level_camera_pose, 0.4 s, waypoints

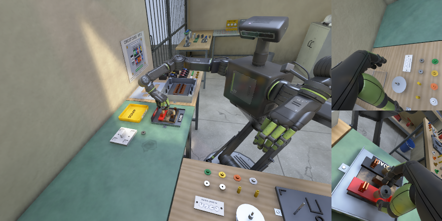R -72 608 896, -1 100 0, 94 1 -35, 35, tips 16 22 124, 24 72 125, 6 72 125, -10 42 58, -22 41 52. L 297 366 342, 0 100 0, 93 0 36, 96, tips 15 12 123, 21 -106 124, 4 -106 125, -13 -107 122, -28 -104 102. Base. Camera 1537, -5 58 81, 100 8 0
R482652474499600500594501465035t500500500i500500500m500500500r500500500l500500500 L574591335500600500593500536096t500500500i500500500m500500500r500500500l500500500 B500500500

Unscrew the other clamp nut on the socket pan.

R482651474499600500535501406036t500499500i500501500m500501500r500498508l500498507 L574591336
